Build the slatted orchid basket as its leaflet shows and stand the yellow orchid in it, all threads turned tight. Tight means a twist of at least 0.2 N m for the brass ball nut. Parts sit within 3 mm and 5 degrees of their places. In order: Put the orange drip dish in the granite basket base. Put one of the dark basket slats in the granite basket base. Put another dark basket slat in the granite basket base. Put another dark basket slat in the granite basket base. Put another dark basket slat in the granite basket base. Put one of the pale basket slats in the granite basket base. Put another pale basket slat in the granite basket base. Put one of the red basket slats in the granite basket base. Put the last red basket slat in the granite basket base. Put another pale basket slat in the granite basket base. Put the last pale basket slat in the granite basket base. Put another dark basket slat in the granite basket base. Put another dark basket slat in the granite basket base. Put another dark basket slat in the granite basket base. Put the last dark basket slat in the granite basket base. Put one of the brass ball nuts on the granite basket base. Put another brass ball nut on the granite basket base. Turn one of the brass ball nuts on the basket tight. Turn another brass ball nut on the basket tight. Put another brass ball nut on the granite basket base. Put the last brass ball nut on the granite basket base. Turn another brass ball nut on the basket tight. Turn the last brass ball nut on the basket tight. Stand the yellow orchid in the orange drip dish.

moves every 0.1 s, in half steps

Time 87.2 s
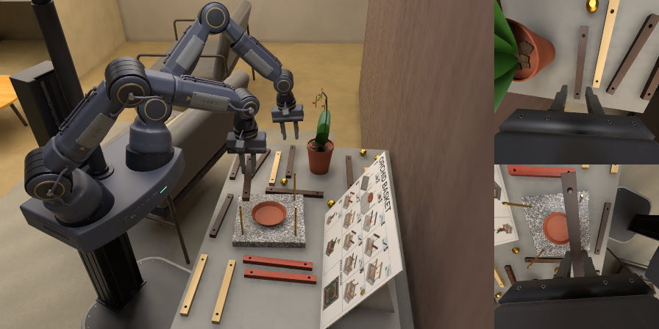C536 R489690493500600500400500506019e425599462 L527713572511599498402511516035e465600577

R496514499 L498514498
R496528499 L498530498
R498536498 L498536498
R498534498 L498532498
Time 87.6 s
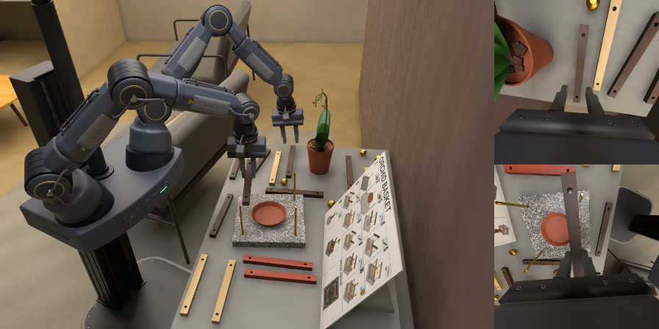C536 R489695493500600500400500506019e426601462 L527718572511599498402511516035e467603578

R496522497 L498520498
L496508499
hold
hold
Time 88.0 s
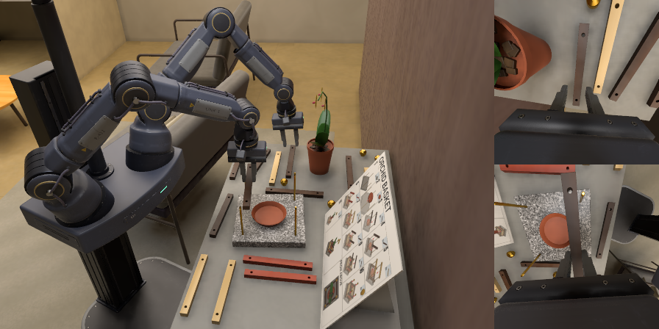C536 R489698493500600500400500506019e427602462 L527720572511599498402511516035e468604578

hold
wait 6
R485502501498502500500 L498514500
R473502502 L498530500
R473504502 L500552502
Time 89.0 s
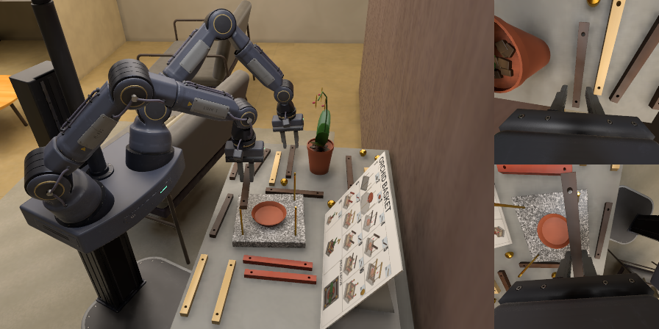C536 R487698493500600500400500507019e426601463 L527723572511599498402511516035e470606578

R480508500498500500500 L500566502
R488510499 L500558500
R494512501 L498536500500500500466
R496514499 L496516499
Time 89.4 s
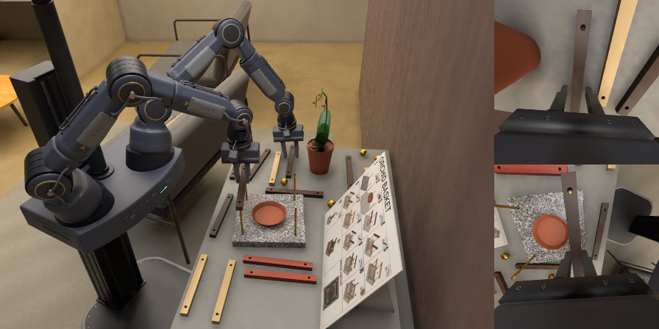C536 R484700493500600499400500507019e425600464 L528735572511599498402511516035e475614578

R496514497 L498508500
hold
hold
hold
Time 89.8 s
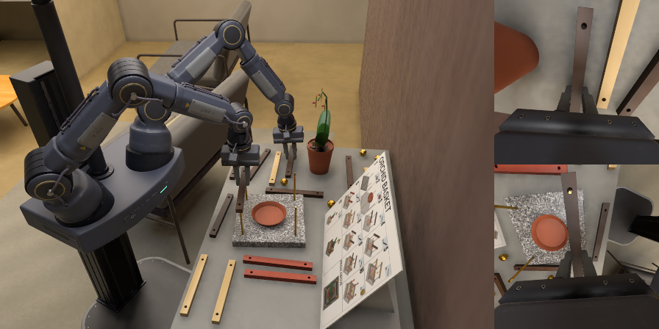C536 R484701493500600499400500507019e425601464 L528736572511599498402511516019e476614578

hold
hold
R498534500
R498568500
R496584499 L498500500
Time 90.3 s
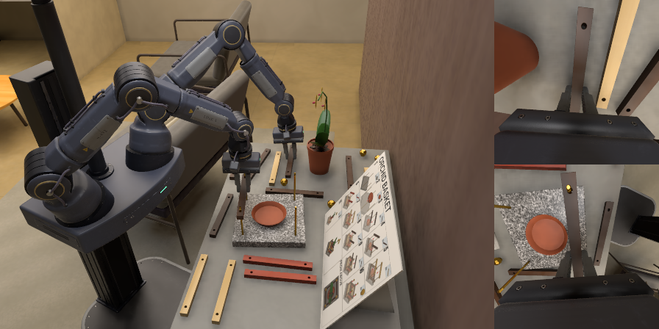C536 R484708493500600499400500507019e428604465 L528736572511599498402511516019e476614578

R496580499
R496580499
R498578500
R498554500500502500500
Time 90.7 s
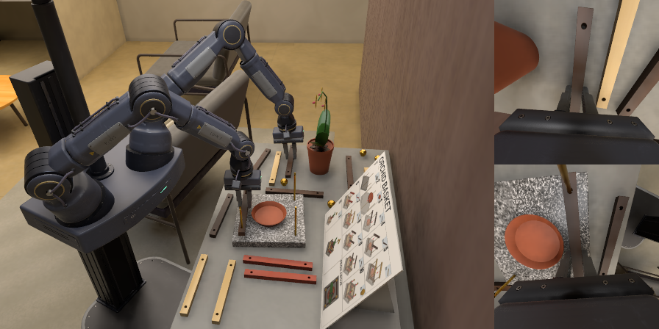C536 R484727493500600499400500507019e434613468 L528736572511599498402511516019e476614578

R496530499500502500510
R496512499500500500508
R496508499
hold
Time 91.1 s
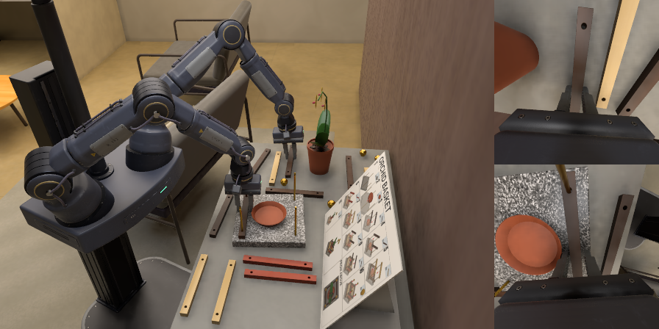C536 R484729493499600498400500507029e435616469 L528736572511599498402511516019e476614578

R500498500 L498498500
R498486500 L498488500
R498470500e491480486 L496472497
R498442500 L495450493
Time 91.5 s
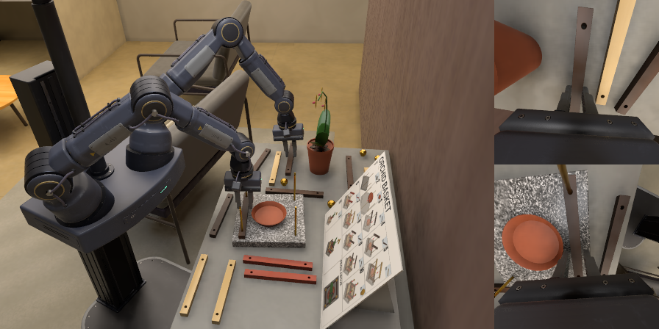C536 R484726493500600499400500507027e434614468 L528733572511599498402511516019e474612578

R498418498 L493434484
R498406502 L484436458
R494416501500502500500 L474448429
R485446503500504500500 L465460405502500502500
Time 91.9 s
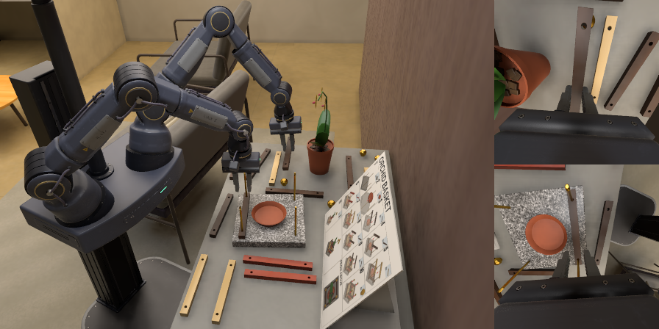C536 R484707493500600499400500508027e428604465 L524719561511599498402511516019e469602574

R474478509500506500507 L460468391501498504500
R455514519502512500500 L455468382501496504500
R437544526502516500500 L454464388501496504500
R431560528502516500500 L458458387501496506500
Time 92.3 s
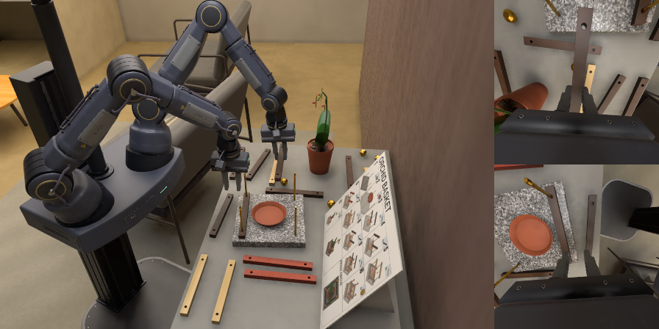C536 R474711498499600500401500517034e424600468 L515711537508600500401508514019e466594562

R435562527500516500500 L466452389501494506500
R455552517500514500500 L479452385501494506500
R476538509 L492450382499496506500
R492518500 L508456385499496506500
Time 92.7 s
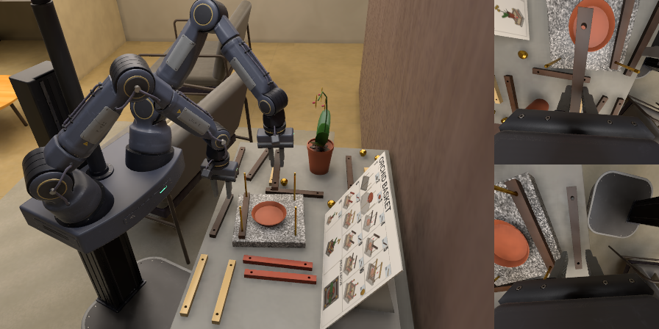C536 R466721501499600500403499524034e424602474 L512701513503600500401503510019e465591552

L520462384499496506500
R498500500500502498500 L527476401501496504500
L526488418500496502500
R498502502500500500500 L518502444500498502500
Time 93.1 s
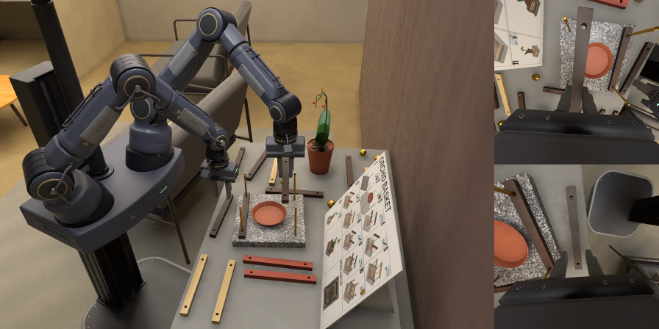C536 R466721501500600500403500525034e424602474 L518696493500600500400500507019e471595540

R498502500 L511512470
L504512489
L498504498
hold
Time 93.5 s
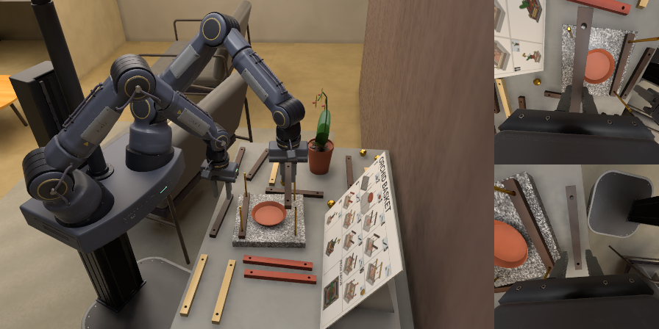C536 R466721501500600500403500525034e424602474 L519698491500600500400500507019e473597537

hold
hold
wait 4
R498514500 L511502498
R498530500 L523502499500498500500
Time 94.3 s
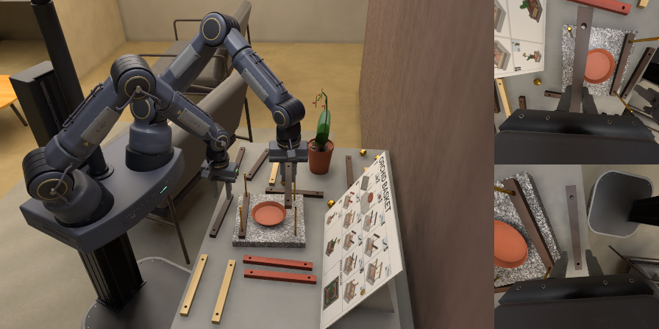C536 R466721501500600500403500525034e425603475 L519698491500600500400500507019e474598537

R498552500 L525504499
R498564500e527538506 L518506500
R496556499 L508508500
R498538500500500498466 L500510500
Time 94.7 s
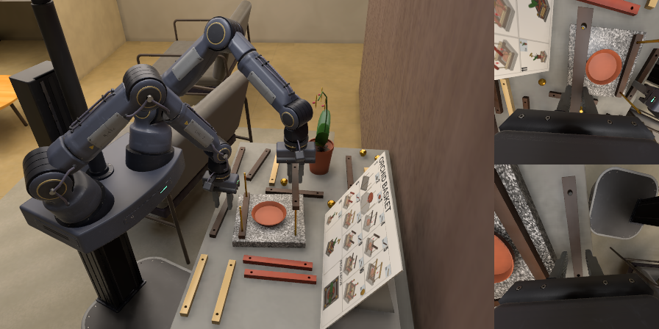C536 R466733501499600500403499525034e430610477 L524699491499600500400499506019e476600536

R498518500 L496510499498500500500
R498508500 L496512499
hold
hold
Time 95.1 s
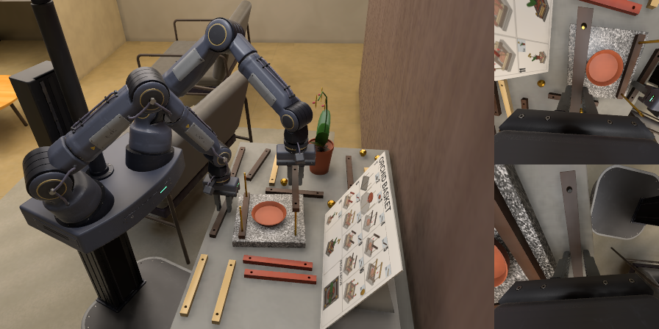C536 R466736501500600500403500525020e431612477 L524701491499600500400499506019e477601536

hold
hold
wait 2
R498494500 L498534500
R496486499 L498566500
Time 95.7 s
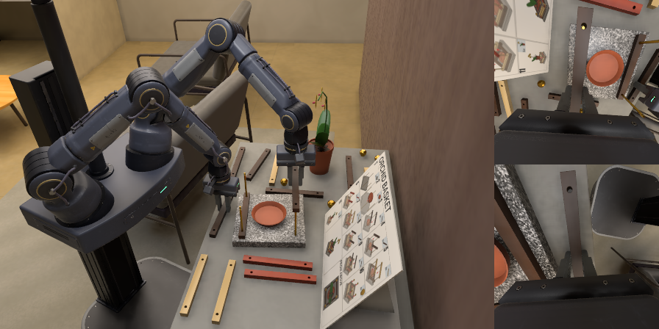C536 R466735501500600500403500525019e430612477 L524704491499600500400499506019e477602536

R498474500 L498582500
R498462498 L498580500
R497460495500492500500 L496578499
R494462491500484500500 L496576501
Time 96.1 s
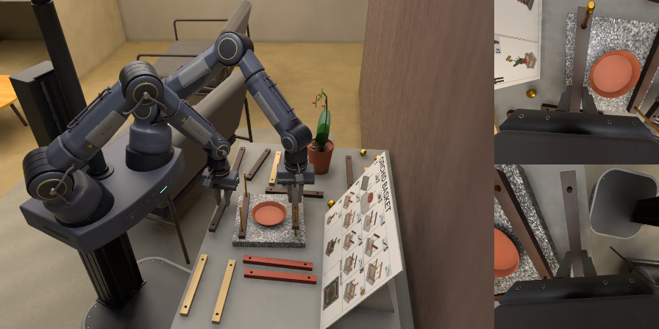C536 R466728501500600500403500523019e427607475 L524721491499600500400499506019e483611532

R494462482500476500500 L498554500
R494458472500468500500 L498532500500500500510
R491456463500462500500 L498514500500500500508
R491454455500456500500
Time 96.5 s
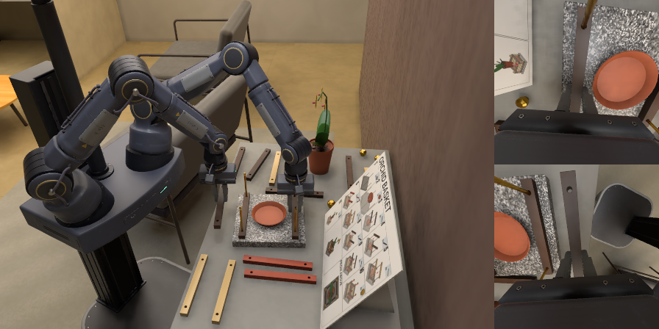C536 R465720496501600500400501504019e424600467 L524729491499600500400499506019e486616530

R490456453500456500500 L498502500
R490460451500456500500 L498500500
R492460449500456500500 L498488500
R495460448500456502500 L498470500
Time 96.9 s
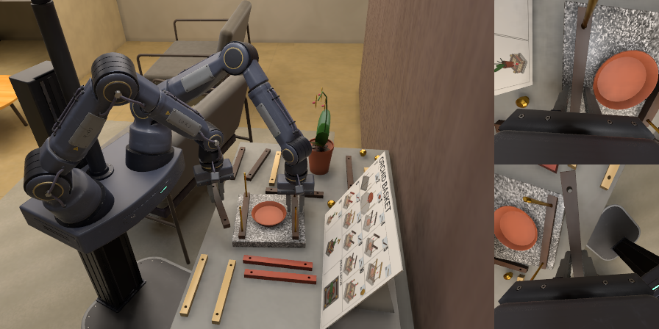C536 R464710485501600501405501467019e420594454 L524728491499600500400499506027e486615531

R499460447500456502500e480486432 L496442499
R503462447500456500500e479488434 L496418499
R511462449500456500500 L496408497
R520464455500456500500 L498416500502498500500
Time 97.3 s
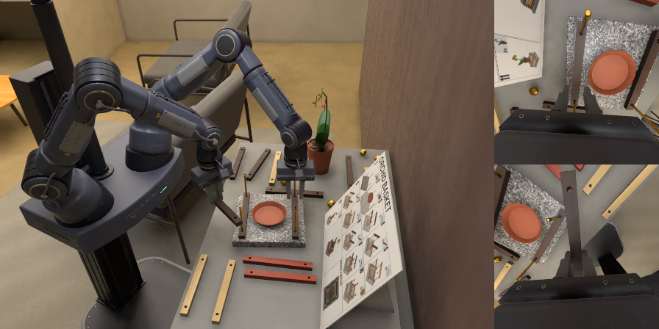C536 R465701474500600501421500439019e416591441 L524713490499600499400499506027e480606534

R536468465500456500500 L497434504502490500500
R546476475500456500500 L496450507500480500500
R554484487498458500500 L491456523500464500500
R560490494498456498500 L485452540500450500507
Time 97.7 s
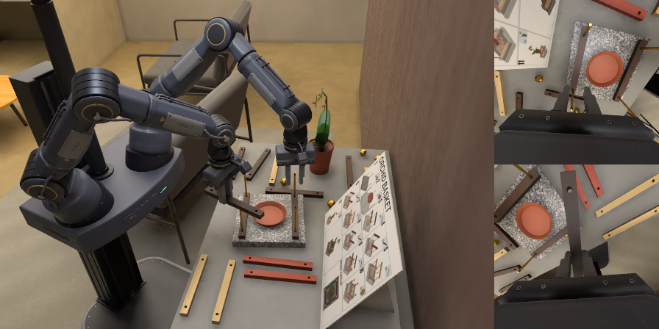C536 R475695468499600501445500417019e418594435 L524700493499600500400499491027e475599537

R563494503500456498500 L478458557500442500500
R562498507500456498500 L474472566502438500500
R561504509500458498500 L475498572502436500500
R555508510500462500500 L475522570500438500500
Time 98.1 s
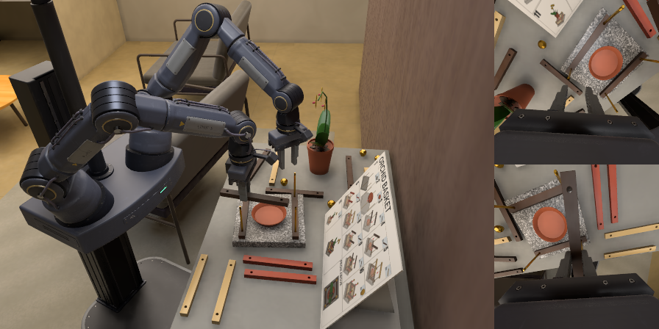C536 R487694469500600501471500404019e426603436 L520694504500600500412500453034e467591543

R543512507500468500500 L477542563500438500500
R531512507500476498500 L479556553502438500500
R518514504500486498500 L481568541502436500500
R508514502 L487574532500436498500
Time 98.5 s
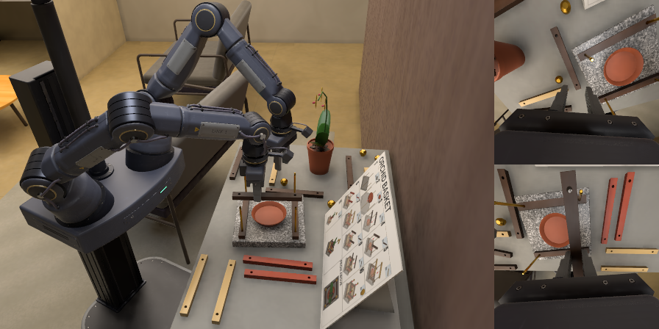C536 R496697471500600501493501400019e431609438 L515706518499600500447500415034e467592544

R502510500 L492572521500442498500
L494564511500452500500
L495546503500468500500
L498530502500482500500
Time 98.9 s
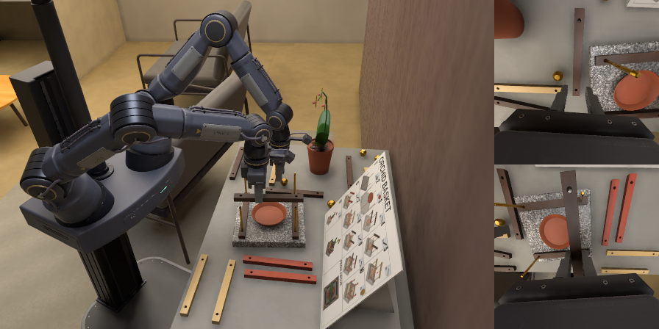C536 R497698471500600501493501400019e432610438 L514719521499600500479500402034e473597540

R496500499 L496514499
hold
hold
L498502500
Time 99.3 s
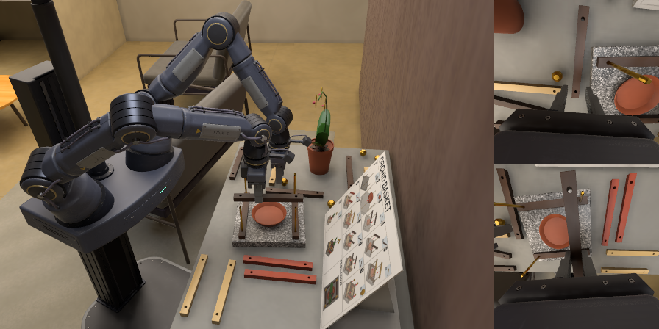C536 R497698471500600501493501400019e432610438 L514721521499600500483500402034e474598539

L498502500
hold
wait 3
R497502487 L498512500500500498500
R495502476498498498500 L498530498
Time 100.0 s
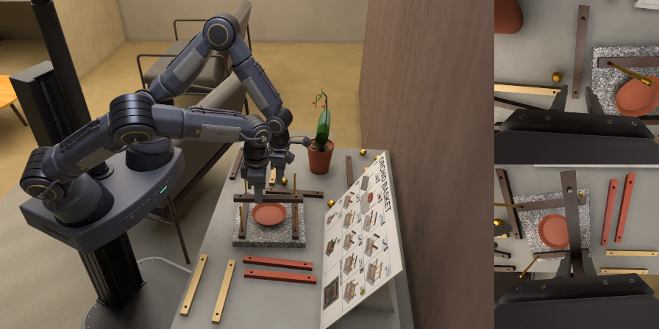C536 R496698469500600500493500400019e432610438 L514722521500600500482500402034e474598539

R493504474 L498552498
R494506480498500500500 L498566500
R496508489 L498556500
R496510497 L498536500500500498466
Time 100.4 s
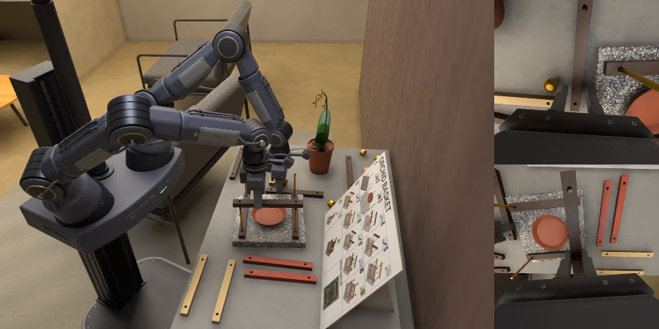C536 R496699466500600499493499400019e431609436 L514734521500600500482500402034e480606536

R496512499 L498518500
R496514499
L498502500
hold
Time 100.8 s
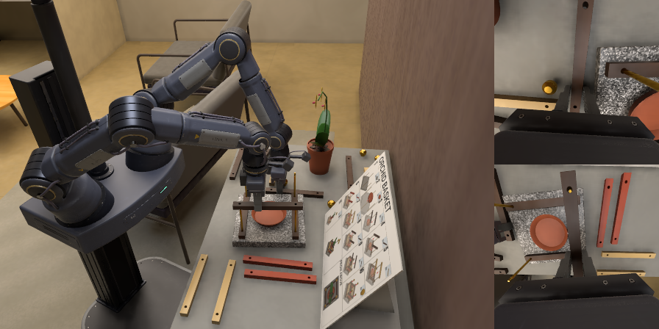C536 R496701466500600499493499400019e431610436 L514736521501600500482501402024e481608535

hold
hold
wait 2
R498534500 L498496500
R498566500e519534496 L498490500
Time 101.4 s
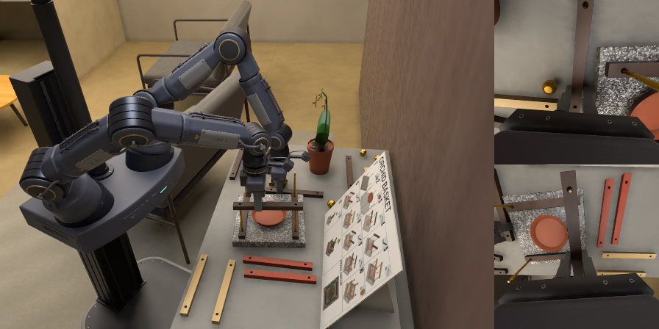C536 R496704466500600499493499400019e432611436 L514735521501600500482501402019e481607535

R498582500 L498482500
R498578500 L498474500
R496574499 L496462499
R496562499500500498510 L496452497500498500500e475468519
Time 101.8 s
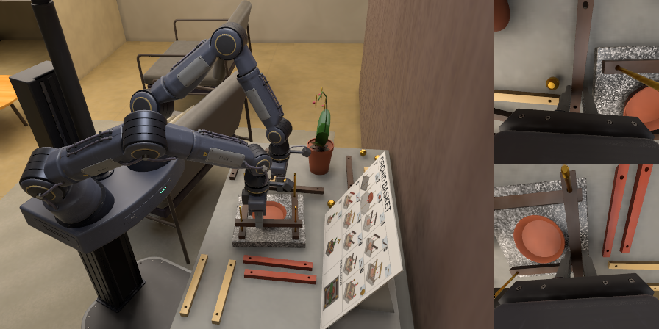C536 R496721466500600499493499400019e437620436 L514730521501600500482500402019e478603536

R498538500500500498508 L495444497e469464520
R498516500 L493438496500496500500
L489434492500496500500
R498500500 L484434487500496500500
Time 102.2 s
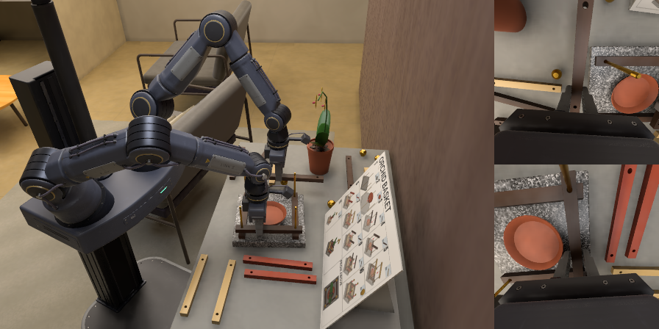C536 R496725466500600500493500400029e438623437 L513717520501600500485500401019e471595540

R498488500 L479434483500494500500
R498472500 L474436478500494500500
R496446499 L470440475500496502500
R496424499 L469444471500496500500
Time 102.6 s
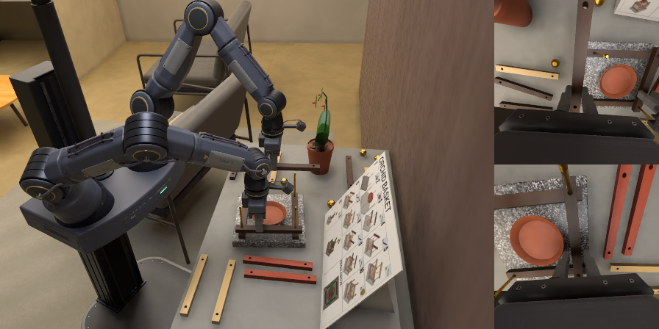C536 R496719466501600499493500400027e436619436 L509703516500600500488500401019e461587541

R498418500 L469456471500496500500
R496428497500496500500 L469468473500496500500
R494440491500484500500 L466480468
R486454479500470500507 L460488465500496500500
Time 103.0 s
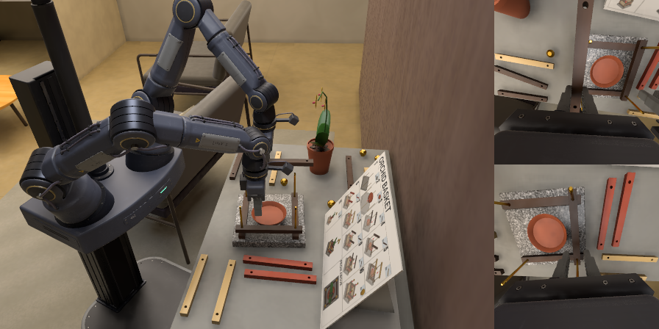C536 R496703465501600500498500400027e431611435 L502695510500600500491500400019e455583542

R474478458500458500500 L458498465
R465496442500450500500e472490441 L462504467500498500500
R460514430500446500500 L469512473
R457524423500440500500 L475516481
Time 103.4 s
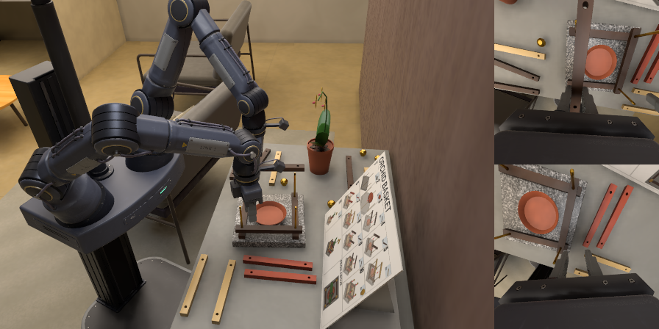C536 R491701456501600500528500404032e425608424 L495695503500600500493500400019e453582539

R456528425500438502500 L486514489
R458528428500438500500 L493510494498500500500
R456530425500438500500 L496506499
R458528426500440500500
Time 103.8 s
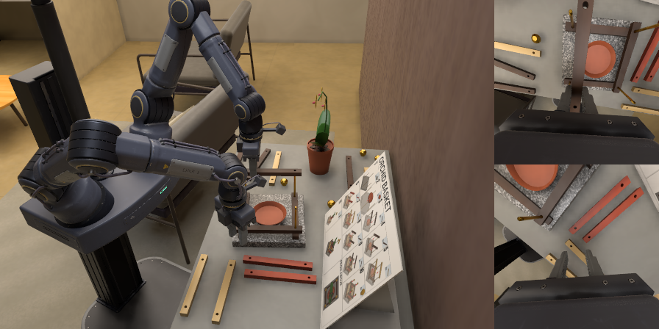C536 R481707438501600500571500430034e418609410 L493698501500600500493500400019e453582538

R458532426498438500500
R460536430498438500500
R467542444500446502500
R476546460500456500500e485530462
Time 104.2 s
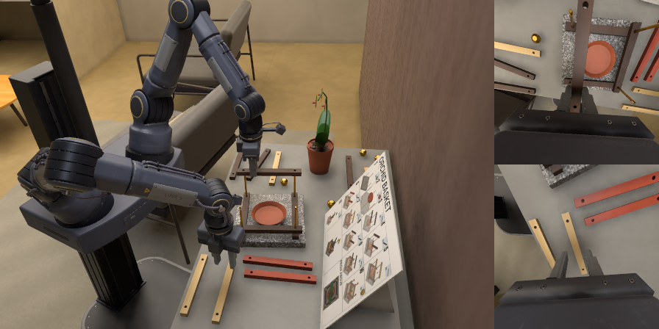C536 R473715423500600500595500467034e412613400 L493698501500600500493500400019e453582538

R486540479500470500500
R492530490500484500500
R496516497500494500500
hold
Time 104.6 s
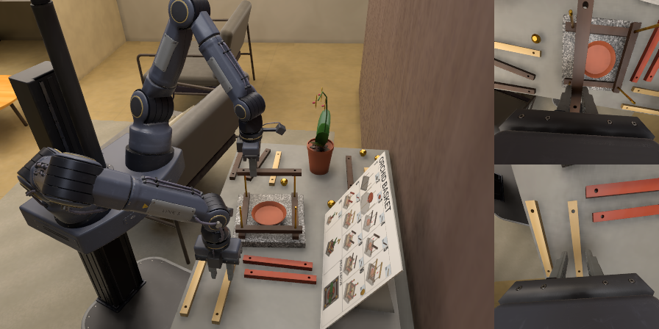C536 R471721420500600501598500482034e411617396 L493698501500600500493500400019e454582538

hold
hold
R500500502
L498502502
L500502502
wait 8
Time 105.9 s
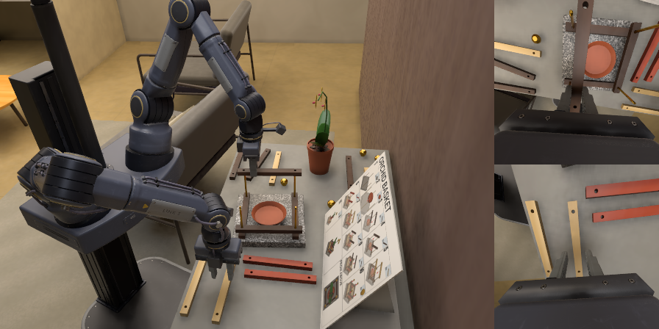C536 R471721420500600501598500482034e411617396 L493698501500600500493500400019e454582538

R498514502498500500500 L497502514
R498530502 L499504524502500500500
R498552502 L499506526
R498564500 L498508518
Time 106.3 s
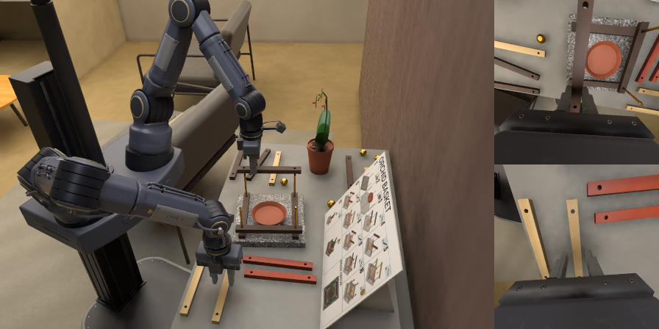C536 R471729420500600500598500482034e414620397 L493698506500600500493500400019e453582539

R498558500 L498510510
R500536500498500500466 L499510504
R498518502 L498512502
R498508502500500500500 L498512502500500498500
